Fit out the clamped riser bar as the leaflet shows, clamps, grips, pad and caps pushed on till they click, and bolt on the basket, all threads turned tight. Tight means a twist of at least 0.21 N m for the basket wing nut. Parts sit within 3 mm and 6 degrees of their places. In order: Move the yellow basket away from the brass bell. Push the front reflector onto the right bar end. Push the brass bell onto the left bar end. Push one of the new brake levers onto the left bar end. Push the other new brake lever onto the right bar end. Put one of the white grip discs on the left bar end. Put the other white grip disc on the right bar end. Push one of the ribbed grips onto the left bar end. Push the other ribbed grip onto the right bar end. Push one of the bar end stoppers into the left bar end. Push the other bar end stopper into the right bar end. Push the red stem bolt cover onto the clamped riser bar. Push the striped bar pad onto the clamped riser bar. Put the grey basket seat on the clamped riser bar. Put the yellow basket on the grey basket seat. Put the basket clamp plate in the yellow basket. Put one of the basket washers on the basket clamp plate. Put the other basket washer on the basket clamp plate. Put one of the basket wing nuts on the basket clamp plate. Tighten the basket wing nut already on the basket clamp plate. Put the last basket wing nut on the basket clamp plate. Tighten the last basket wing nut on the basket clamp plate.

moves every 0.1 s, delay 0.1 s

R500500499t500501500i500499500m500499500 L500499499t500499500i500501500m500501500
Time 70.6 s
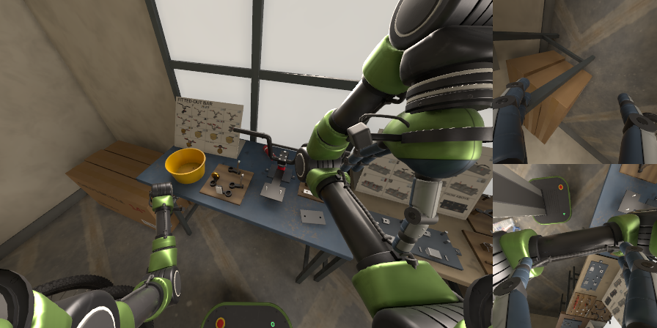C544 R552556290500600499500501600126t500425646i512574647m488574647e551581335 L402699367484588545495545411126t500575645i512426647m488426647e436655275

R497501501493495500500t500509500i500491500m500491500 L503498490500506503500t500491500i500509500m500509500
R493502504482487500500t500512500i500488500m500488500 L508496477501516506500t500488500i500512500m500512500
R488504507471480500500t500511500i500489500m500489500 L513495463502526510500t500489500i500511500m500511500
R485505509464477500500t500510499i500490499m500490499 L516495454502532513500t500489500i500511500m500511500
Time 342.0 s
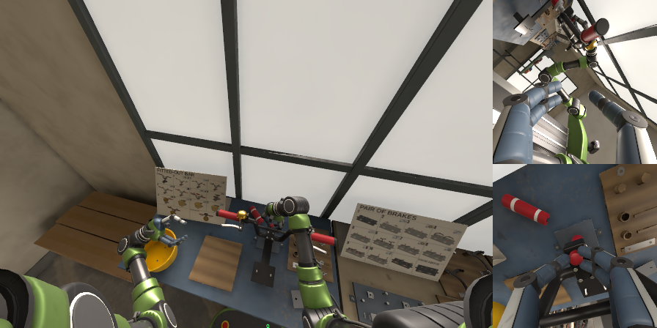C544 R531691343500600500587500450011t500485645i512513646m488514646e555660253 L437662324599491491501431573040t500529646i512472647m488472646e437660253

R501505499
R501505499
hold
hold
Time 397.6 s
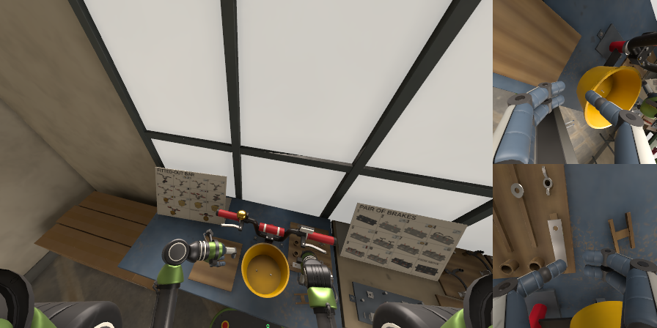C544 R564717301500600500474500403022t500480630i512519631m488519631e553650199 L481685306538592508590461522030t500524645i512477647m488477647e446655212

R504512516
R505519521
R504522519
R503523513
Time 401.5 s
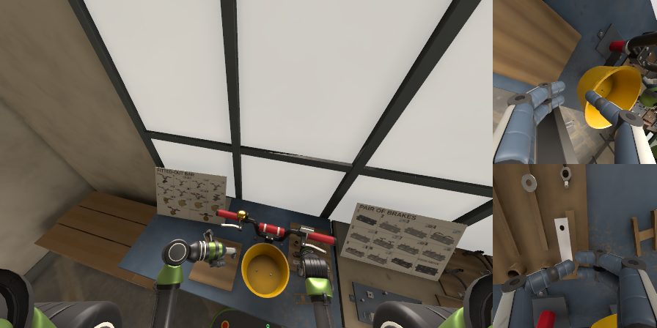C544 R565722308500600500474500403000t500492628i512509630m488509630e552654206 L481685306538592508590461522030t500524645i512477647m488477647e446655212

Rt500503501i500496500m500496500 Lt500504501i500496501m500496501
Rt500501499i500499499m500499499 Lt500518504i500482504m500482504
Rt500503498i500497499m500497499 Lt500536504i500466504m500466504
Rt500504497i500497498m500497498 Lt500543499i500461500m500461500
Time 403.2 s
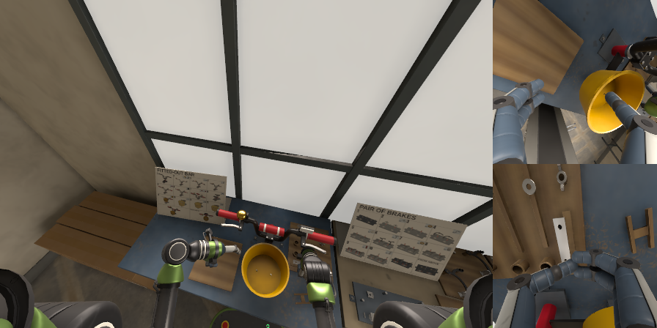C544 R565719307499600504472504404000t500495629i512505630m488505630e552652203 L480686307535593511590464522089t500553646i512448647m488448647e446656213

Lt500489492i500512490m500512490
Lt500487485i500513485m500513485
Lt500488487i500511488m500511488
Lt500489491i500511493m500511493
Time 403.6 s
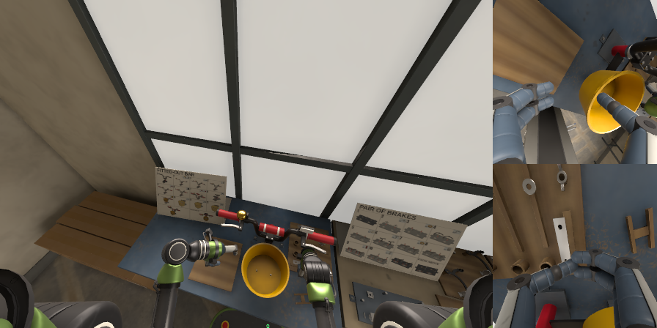C544 R565719307499600504472504404000t500495629i512504630m488505630e552652203 L480686307535593511590464522057t500539638i512464637m488464637e446656213

Lt500489496i500510498m500510498
Lt500491499i500505500m500505500
Lt500495500i500505500m500505500
Lt500498499i500502499m500502499
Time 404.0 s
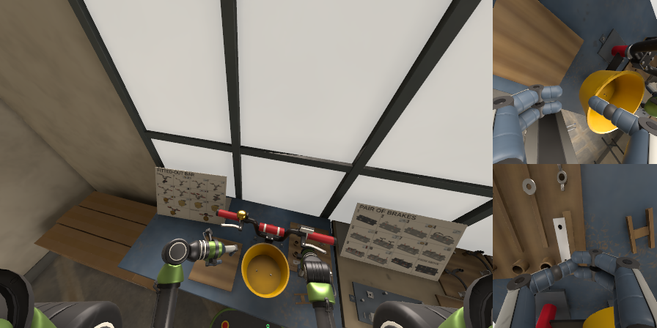C544 R565719307499600504472504404000t500495629i512504630m488505630e552652203 L480686307535593511590464522032t500525629i512476631m488476631e446656213

Lt500494497i500506498m500506498
Lt500498499i500501499m500501499
Lt500494498i500504499m500504499
Lt500502502i500499501m500499501
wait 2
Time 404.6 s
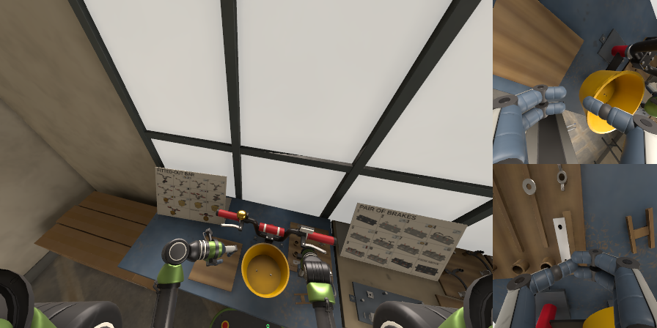C544 R565719307499600504472504404000t500495629i512504630m488505630e552652203 L480686307535593511590464522021t500519628i512481629m488481629e446656213

hold
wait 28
R501499494499500500500i500500501m500499500
R501499489498499500500t500490507i500510507m500510507
R501499484t500472514i500528513m500528513
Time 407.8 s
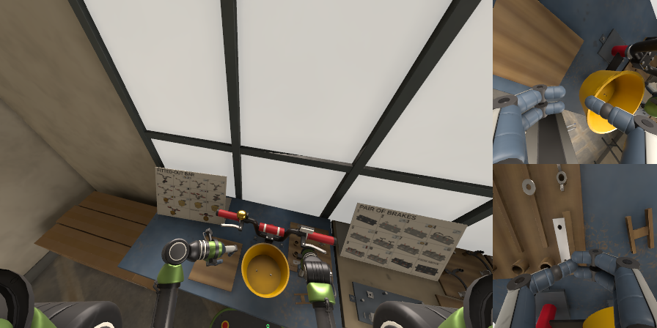C544 R565719306499600504472504404000t500495629i512505631m488505631e552652203 L480686307535593511590464522026t500522629i512479630m488479630e446656213

R501499483498499500500t500458515i500538513m500538513
R502499482498499499500t500465509i500537509m500537509
R502499482497499499500t500477504
Rt500490501
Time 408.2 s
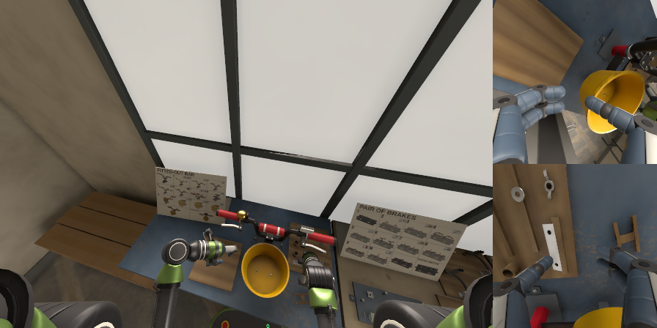C544 R565719301500600502473502404071t500455645i512543646m488543646e551650199 L480686307535593511590464522026t500522629i512479630m488479630e446656213

R501500492
hold
hold
hold
R501504500
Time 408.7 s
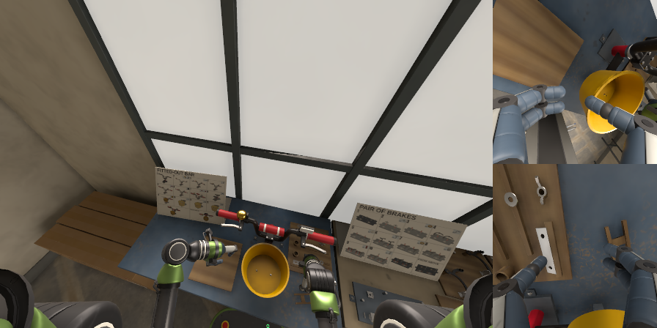C544 R566719299500600500474500403085t500449646i512550646m488550646e550649197 L480686307535593511590464522026t500522629i512479630m488479630e446656213

R501508500
R501511500
R501512500
R501510500
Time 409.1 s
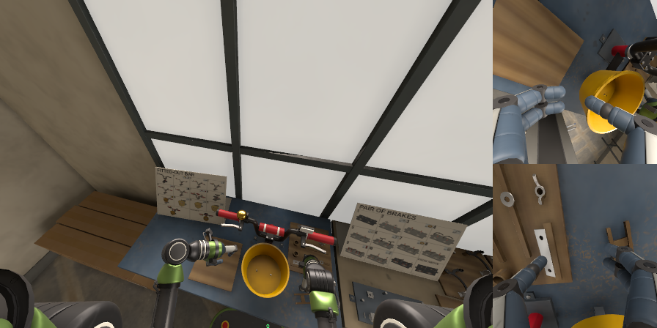C544 R566721299500600500474500403085t500449646i512550646m488550646e549649198 L480686307535593511590464522026t500522629i512479630m488479630e446656213

R500508500
R500505500
R500503499
R500502498
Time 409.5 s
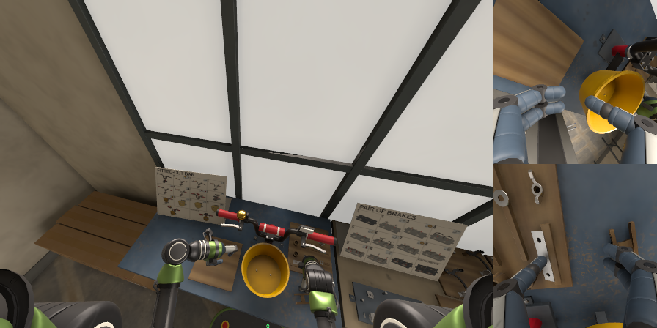C544 R566723299500600500474500403085t500449646i512550646m488550646e549650198 L480686307535593511590464522026t500522629i512479630m488479630e446656213

R499501497
R499500496
R499499496
R499499496
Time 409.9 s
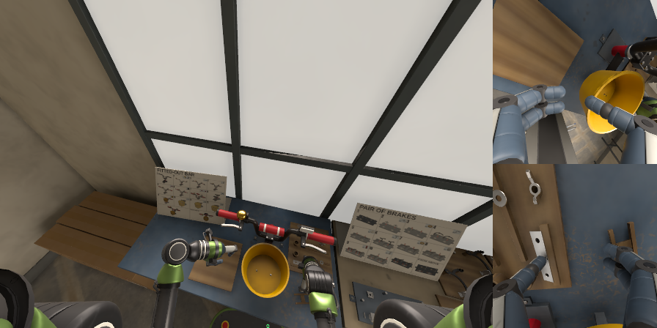C544 R566724298500600500474500403086t500447645i512550646m488550646e549649198 L480686307535593511590464522026t500522629i512479630m488479630e446656213

R499499496
R499500495t500502500
R498500494
R498500494t500503500
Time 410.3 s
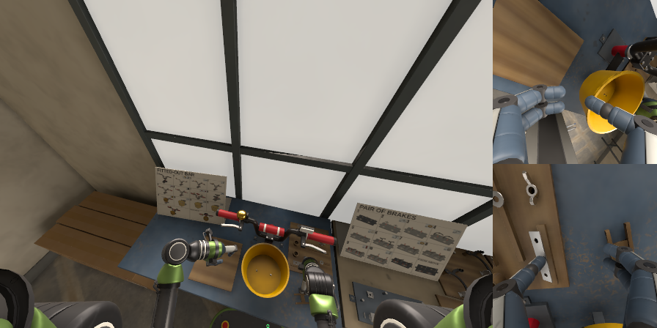C544 R566723297500600500474500403087t500446645i512550646m488550646e549649197 L480686307535593511590464522026t500522629i512479630m488479630e446656213

R498500494
Rt500504500
hold
Rt500504501
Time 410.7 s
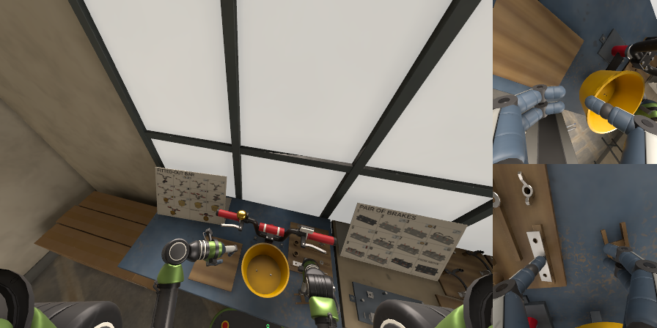C544 R565723296500600501474501403086t500447645i512550646m488550646e550648195 L480686307535593511590464522026t500522629i512479630m488479630e446656213

Rt500504501
hold
Rt500504501
R500502498499500501500
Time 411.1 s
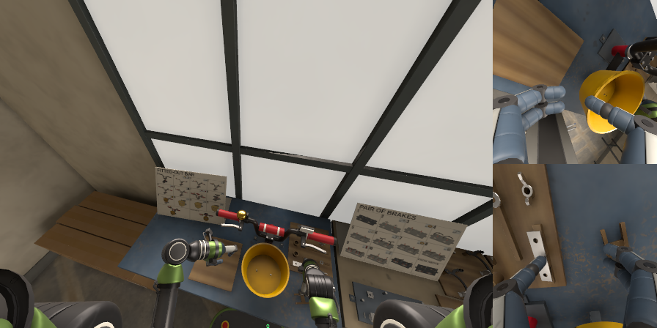C544 R565723296500600501474501403086t500448645i512550646m488550646e550648195 L480686307535593511590464522026t500522629i512479630m488479630e446656213

R500502497
R499502496t500504500
R499502496t500505500
R499502495
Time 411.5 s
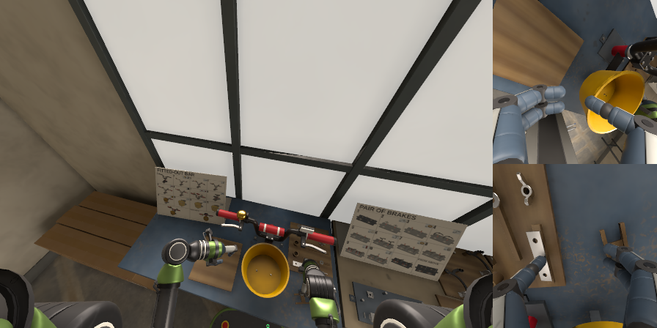C544 R565723295500600501474501403086t500447646i512550646m488550646e549647195 L480686307535593511590464522026t500522629i512479630m488479630e446656213

R499502495
R499502495
hold
hold
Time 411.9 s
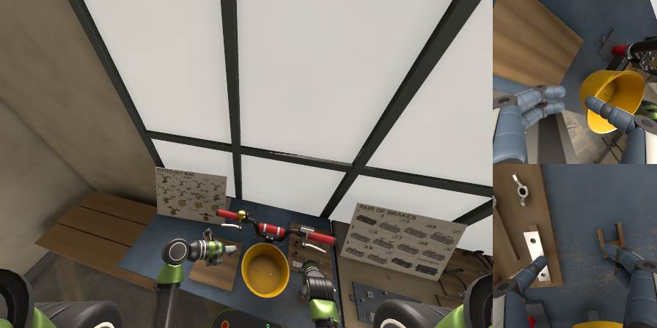C544 R565723294500600501474501403084t500450645i512550646m488550646e549647194 L480686307535593511590464522026t500522629i512479630m488479630e446656213

hold
Rt500502501
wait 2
R500497499t500509496i500491497m500491497
R500492500t500511492i500487492m500487492
R499485505t500512488i500487489m500486489
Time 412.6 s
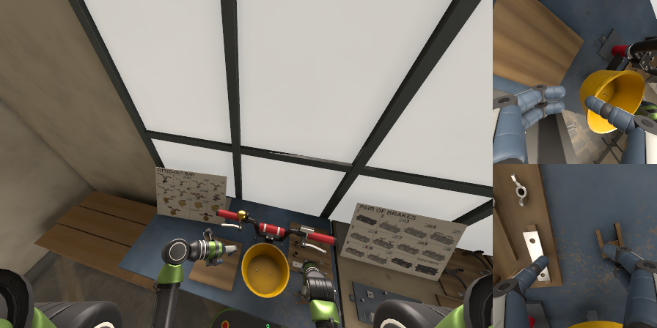C544 R565723294500600501474501403074t500455644i512546645m488546645e549647193 L480686307535593511590464522026t500522629i512479630m488479630e446656213

R498481513t500512487i500487487m500487487
R496484521t500511491i500489491m500489491
R495490526t500511495i500489495m500490495
R496496521t500509498i500491499m500491499
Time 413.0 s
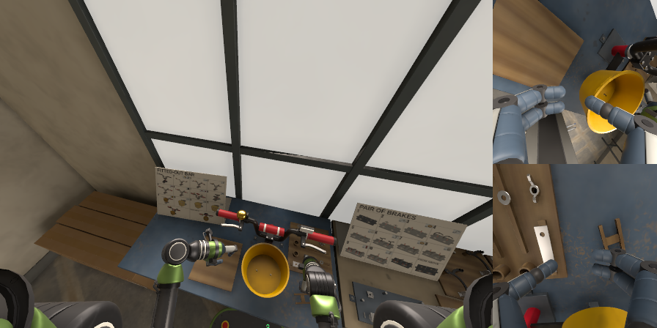C544 R564718298500600500474500403043t500469631i512529631m488529631e550648195 L480686307535593511590464522026t500522629i512479630m488479630e446656213

R498499513i500495500m500495500
Rt500505500i500495500m500495500
Rt500503499i500498499m500498499
Rt500510495i500493497m500493497
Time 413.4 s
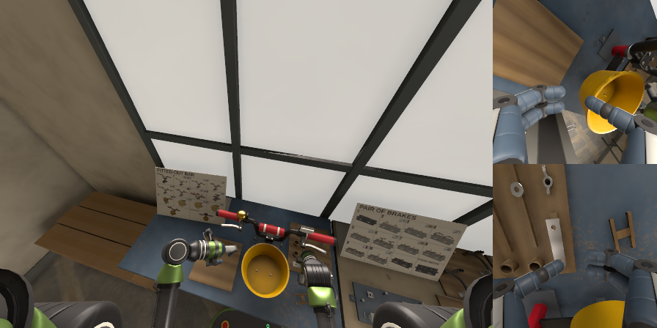C544 R563717302500600500474500403027t500477630i512522631m488522631e552650199 L480686307535593511590464522026t500522629i512479630m488479630e446656213

Rt500503499i500498499m500498499
R500501501t500500501i500499501m500499501
R502506508
R505512516500500499500
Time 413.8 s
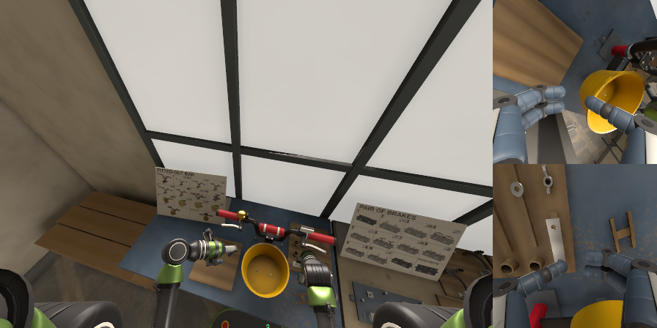C544 R563717302500600500474500403021t500481628i512519630m488519630e553650200 L480686307535593511590464522026t500522629i512479630m488479630e446656213

R506518521
R506521520
R504522515
R502521508
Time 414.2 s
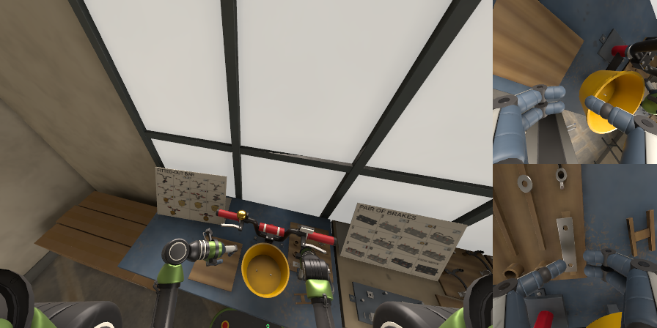C544 R565723307500600500474500403022t500480629i512519631m488519631e552653205 L480686307535593511590464522026t500522629i512479630m488479630e446656213

R501515502
hold
hold
R500501500
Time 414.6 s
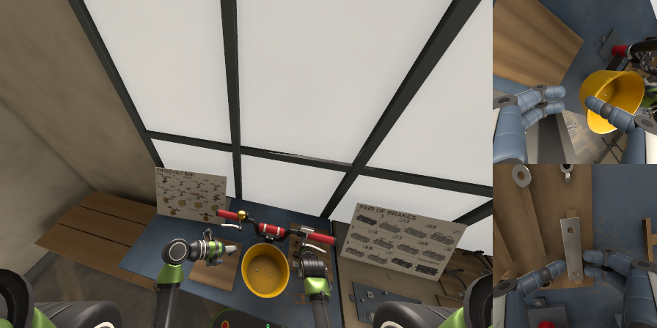C544 R565727309500600500474500403022t500480629i512519631m488519631e552654208 L480686307535593511590464522026t500522629i512479630m488479630e446656213

hold
hold
Rt500504500i500496500m500496500
Rt500505500i500495500m500495500
Ri500495500m500495500
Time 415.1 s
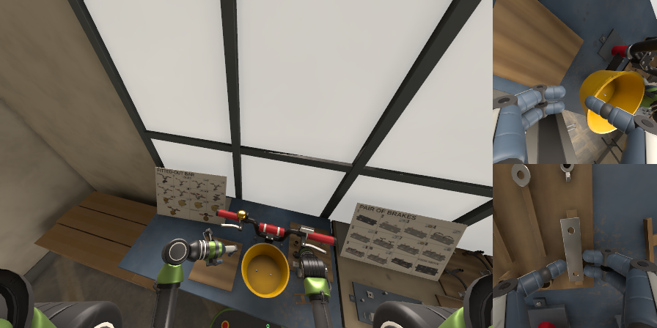C544 R565727309500600500474500403019t500482629i512518631m488518631e552654208 L480686307535593511590464522026t500522629i512479630m488479630e446656213

Rt500505500i500495500m500495500
Rt500501499i500499499m500499499
Rt500502498i500498498m500498498
hold
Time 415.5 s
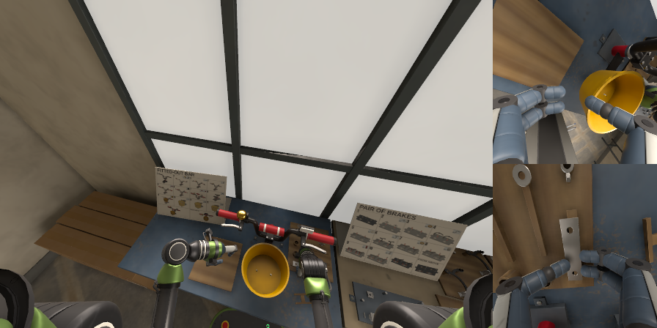C544 R565727309500600500474500403012t500485629i512514631m488514631e552654208 L480686307535593511590464522026t500522629i512479630m488479630e446656213

Rt500503499i500497499m500498499
Rt500504499m500497500
Rm500497499
Rt500505498
hold
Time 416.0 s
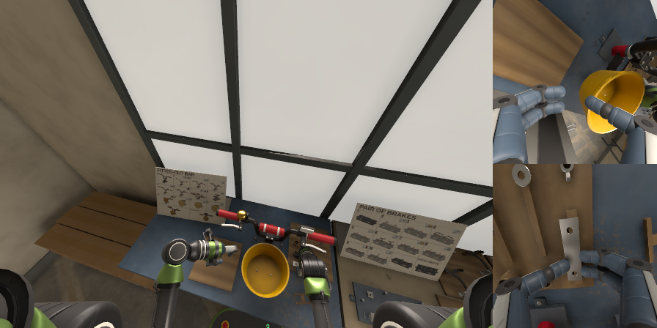C544 R565727309500600500474500403012t500485629i512514630m488514630e552654208 L480686307535593511590464522026t500522629i512479630m488479630e446656213

hold
R500500499
hold
R500499499
R500498500
hold
R500497500
R500495500
R500493500
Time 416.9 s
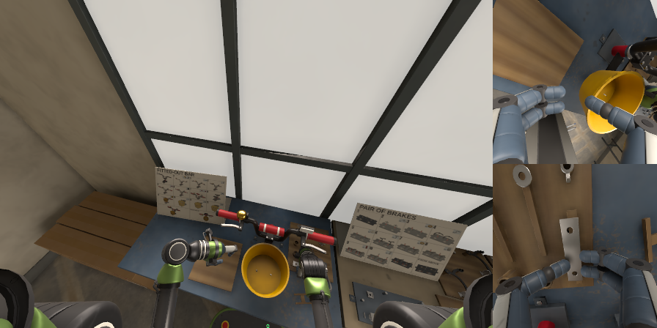C544 R565727309500600500474500403012t500485629i512515631m488515630e552654208 L480686307535593511590464522026t500522629i512479630m488479630e446656213

R500488499
R500485499
R500486500
hold
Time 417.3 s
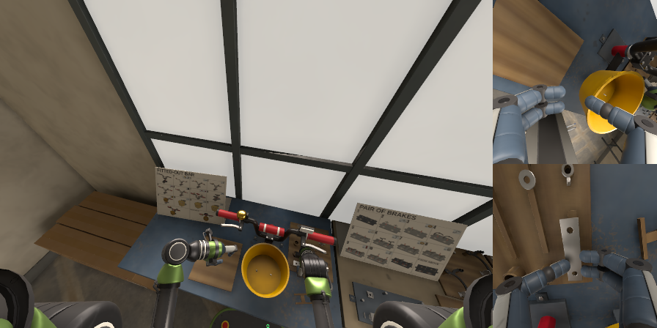C544 R565724309500600500474500403012t500485629i512515631m488515630e552654207 L480686307535593511590464522026t500522629i512479630m488479630e446656213

R500496500
hold
hold
R498490488501500498500
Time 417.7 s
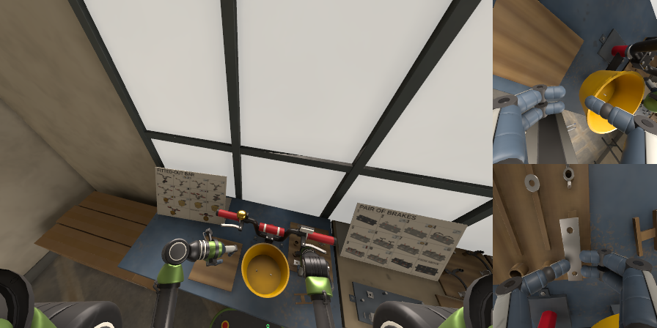C544 R565722309500600500474500403012t500485629i512515631m488515630e552654207 L480686307535593511590464522026t500522629i512479630m488479630e446656213

R496478476502501496500
R492464465501501493500
R490453461499501491500
R487444463495501490500
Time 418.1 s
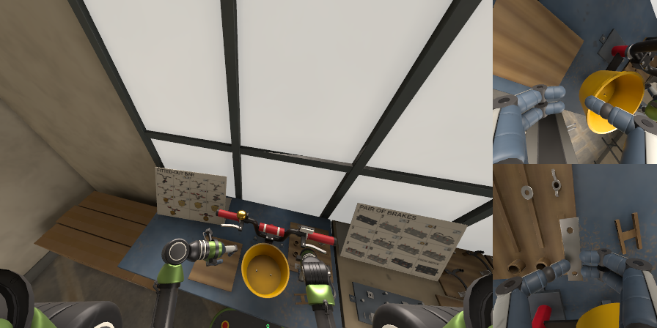C544 R564715302505600501473502404012t500485629i512515631m488515630e554651201 L480686307535593510590464522026t500522629i512479630m488479630e446656212

R485440469492501490500
R478439476490500491500
R470442484489498492500
R456453493492494495500
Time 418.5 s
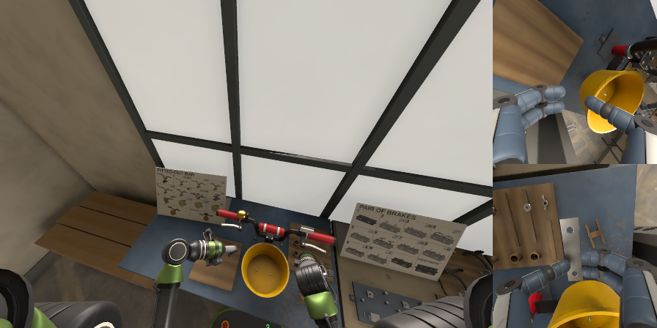C544 R559698293515599494473498404012t500485629i512515631m488515630e566647196 L480686307535593511590464522026t500522629i512479630m488479630e446656213

R445467502495491497500
R437483510498489500500
R433497516501488503500
R434510519504491505500
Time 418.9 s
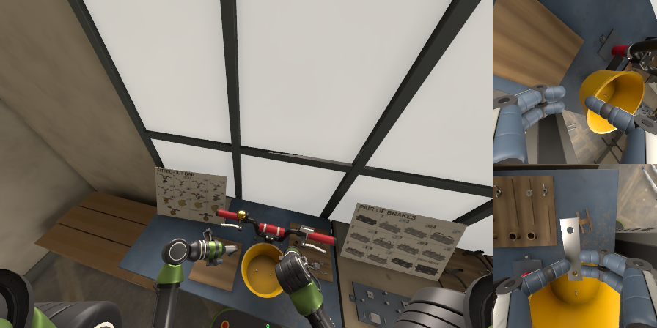C544 R544688293519598491482495402012t500486629i512515631m488515630e576652210 L480686307535593511591464522026t500522629i512479630m488479630e446656213

R438522520506494507500
R447534520506501510500
R457544519505507512500
R468550517504511513500
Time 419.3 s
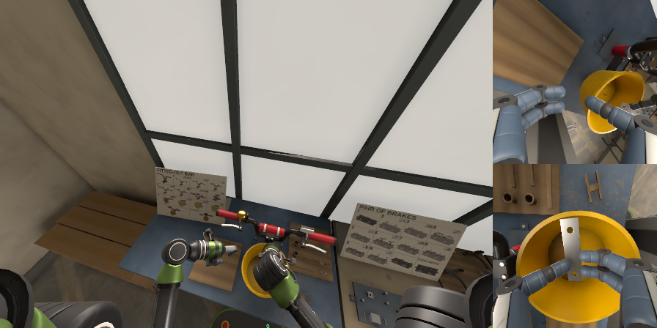C544 R526694300513599497487499401012t500486629i512515631m488515630e575657222 L480686307535593511590464522026t500522629i512479630m488479630e446656212

R477549515503513512500
R486536510502510509500
hold
R497508502
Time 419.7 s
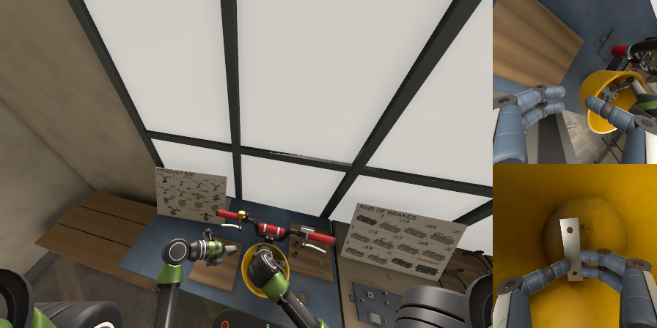C544 R519708304502600499475500403012t500486629i512514631m488515630e573658225 L480686307535593511590464522026t500522629i512479630m488479630e446656213

hold
hold
hold
R499503494501500499500
R498506489503500498500
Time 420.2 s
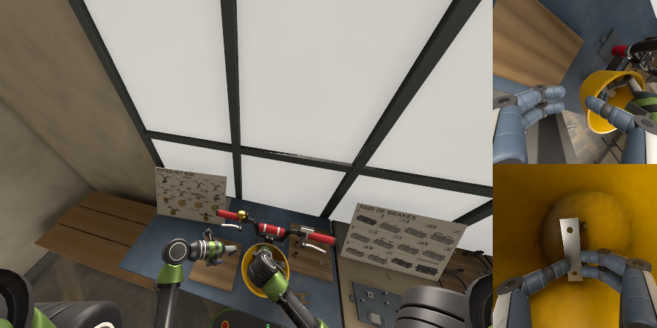C544 R518709305500600500474500403011t500486629i512514631m488514630e572658225 L480686307535593511590464522026t500522629i512479630m488479630e446656213

R496508485
R496509484504500497500
R497506487
Ri500496498m500497499
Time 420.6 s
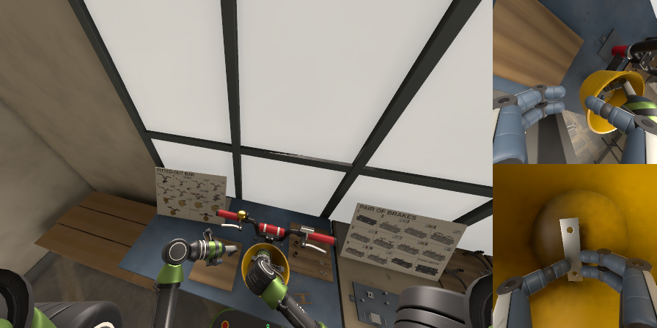C544 R517711301502600503474503403011t500486629i512514631m488514630e575657225 L480686307535593511590464522026t500522629i512479630m488479630e446656213

hold
hold
hold
hold
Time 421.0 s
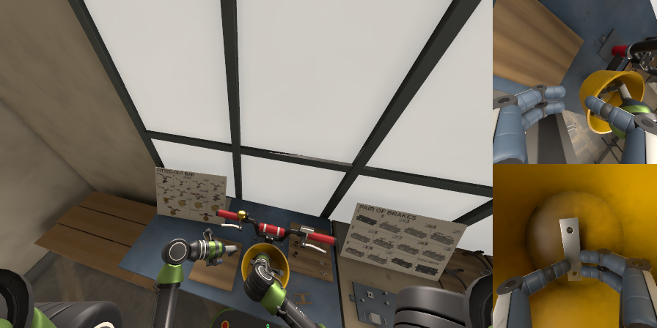C544 R517712299504600504474505404011t500486629i512514631m488514630e577657226 L480686307535593511590464522026t500522629i512479630m488479630e446656213

R500500500500499500500
R500503500i500497499m500497499
R500506500t500502500m500497499
R500507499t500502503i500497502m500497502
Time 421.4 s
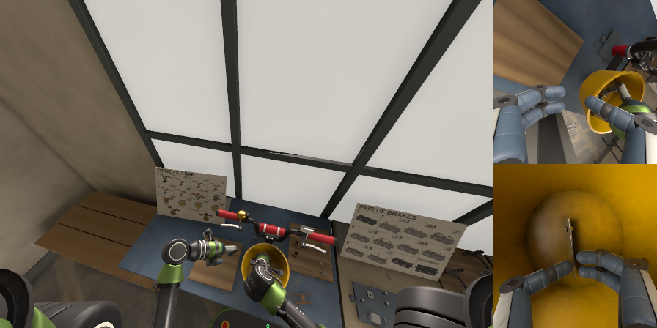C544 R517712299504600504475505403004t500490627i512511629m488512629e577657226 L480686307535593511590464522026t500522629i512479630m488479630e446656213

R500506499m500497502
Rt500503502i500497501m500497501
Rt500499500i500495500m500495500
Rt500501499i500499499m500499499
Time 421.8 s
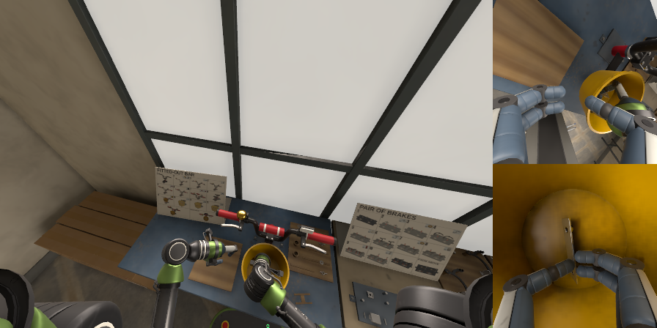C544 R517714299504600504475505403000t500491630i512508631m488509631e577657225 L480686307535593511590464522026t500522629i512479630m488479630e446656213

Rt500503497i500498498m500498498
R500500500t500505497i500498498m500498498
hold
hold
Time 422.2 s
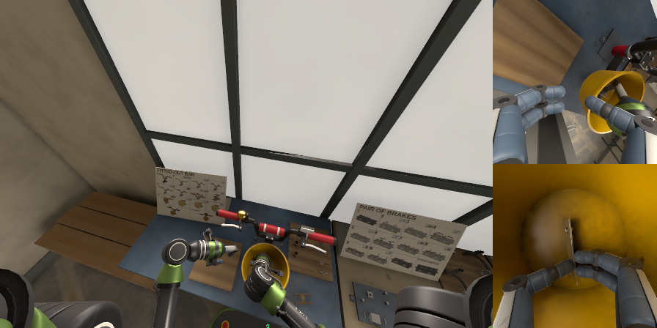C544 R517714299504600504475505403000t500491628i512508630m488508630e577657226 L480686307535593511590464522026t500522629i512479630m488479630e446656213

hold
hold
Rt500503499i500498499m500498499
Rt500501500i500499500m500499500
